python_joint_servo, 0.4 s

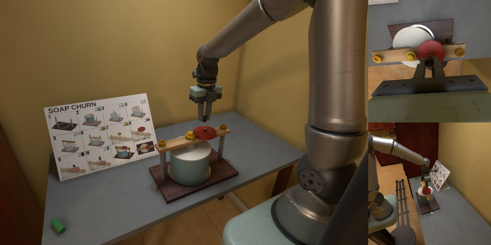R joints 0 11 8 115 -1 55 8, 456 51 1057, -1 1 -100, 0 -100 -1, 19. Torso joints 542. Camera -114 441 1401, 78 -41 -47, -46 -89 1
arm.servo_j([0.007, 0.184, 0.140, 2.008, -0.024, 0.958, 0.146])
arm.gripper.move(0.019)
torso.move(0.542)

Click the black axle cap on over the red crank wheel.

arm.servo_j([0.009, 0.191, 0.137, 2.019, -0.028, 0.940, 0.145])
arm.gripper.move(0.000)
